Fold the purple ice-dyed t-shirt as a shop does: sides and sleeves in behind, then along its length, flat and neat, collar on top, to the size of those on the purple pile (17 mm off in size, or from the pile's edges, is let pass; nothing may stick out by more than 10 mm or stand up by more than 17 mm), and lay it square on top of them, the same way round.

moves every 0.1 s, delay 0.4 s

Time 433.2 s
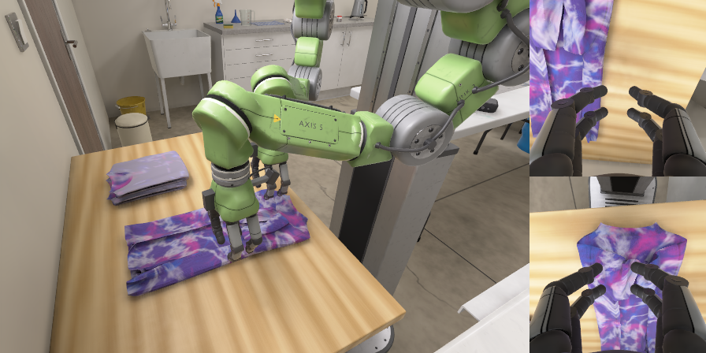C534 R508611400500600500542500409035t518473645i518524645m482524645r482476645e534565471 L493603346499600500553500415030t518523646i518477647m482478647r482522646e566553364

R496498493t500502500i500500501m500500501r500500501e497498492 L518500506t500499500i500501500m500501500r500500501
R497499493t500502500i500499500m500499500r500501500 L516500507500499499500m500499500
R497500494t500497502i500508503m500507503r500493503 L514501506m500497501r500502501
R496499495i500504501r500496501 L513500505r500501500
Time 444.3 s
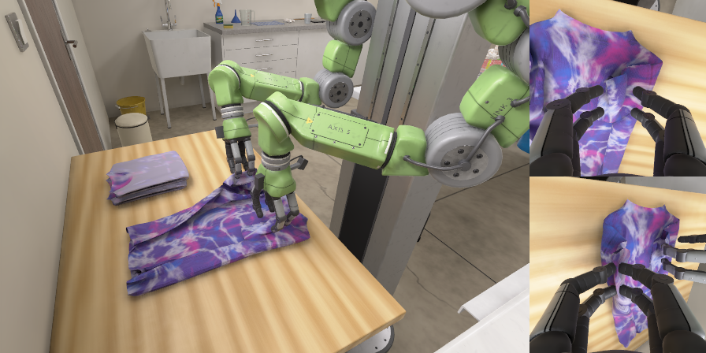C534 R490611417517589458535455418000t519492644i518508644m482508644r482492643e553566462 L511618380500600500558500419041t518528646i518472647m482472647r482529647e583557355

L500507500500498500500
L500506500
L500504500t500499500i500503499m500503499r500496499
L501502499t500493498i500510497m500511497r500489497
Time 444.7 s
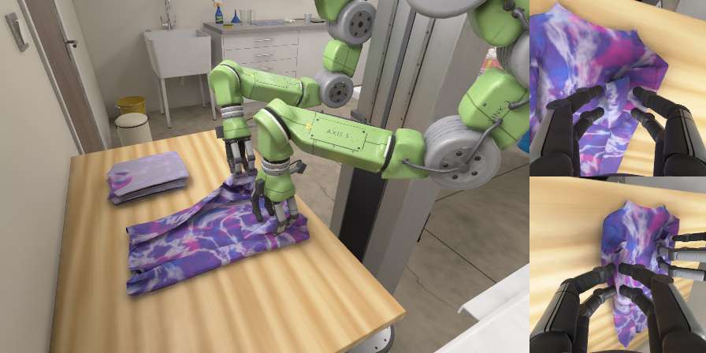C534 R490611417517589458535455418000t519492644i518508644m482508644r482492643e553566462 L511622381500600500562500421041t518528646i518472647m482472647r482529647e583558355

Lt500496500i500504500m500504500r500496500
L501500498t500492498i500511497m500511497r500489497
L501500498t500483494i500524491m500523491r500476491
L502500499t500475489i500535483m500535483r500465482
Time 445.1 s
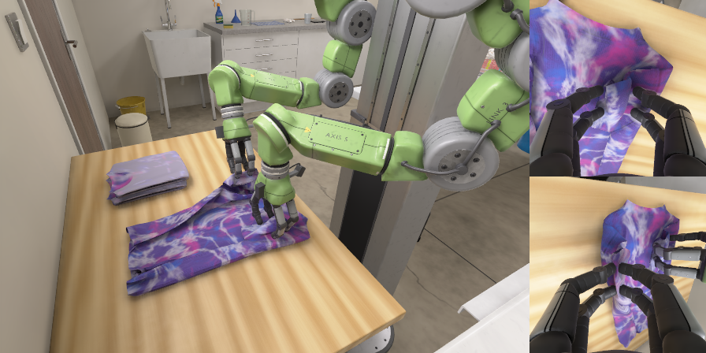C534 R490611417517589458535455418000t519492644i518508644m482508644r482492643e553566462 L511624381500600500563500422039t518528646i518473646m482473646r482527647e583558355

L502500499t500478490i500529485m500530485r500470484
Lt500488496i500515494m500519492r500481492
L501499498t500491498i500512496m500515495r500484494
Lt500492499i500510497m500513496r500486496
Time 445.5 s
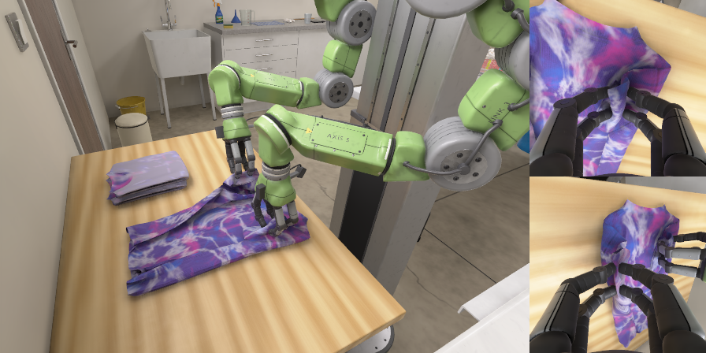C534 R490611417517589458535455418000t519492644i518508644m482508644r482492643e553566462 L511624380500600500563500422007t518514642i518491641m482490641r482509641e584558355

L501500499t500490497i500514495m500517493r500483493
L501500499t500491497i500511496m500514494r500486494
L502500498t500489495i500514494m500517492r500483492
Lt500490496i500512495m500515494r500485494
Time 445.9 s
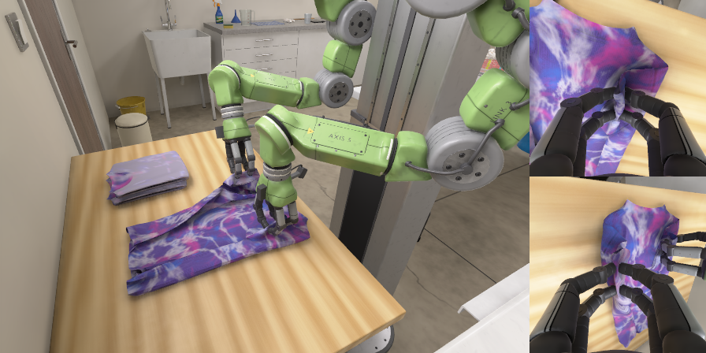C534 R490611417517589458535455418000t519492644i518508644m482508644r482492643e553566462 L512624379500600500563500422001t518511643i518494641m482491642r482508643e584558355

L501500499t500485493i500520490m500522489r500478489
L501500499t500483492i500521489m500524487r500476487
L502500499t500479488i500527483m500530481r500470481
L501500499t500477487i500529482m500531480r500469480
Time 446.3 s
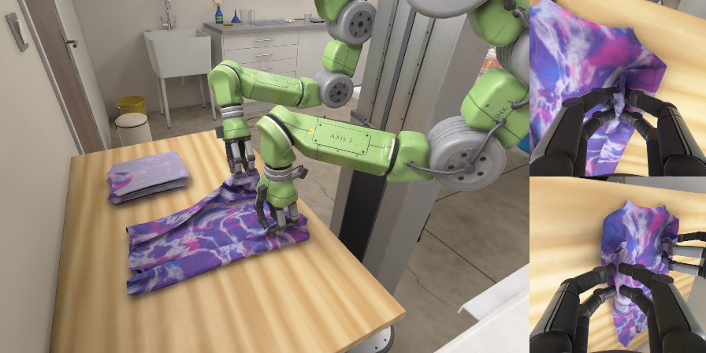C534 R490611417517589458535455418000t519492644i518508644m482508644r482492643e553566462 L512624379500600500563500422001t518510644i518494643m482491643r482508644e585558355

L501500499m500532480r500468480
hold
hold
hold
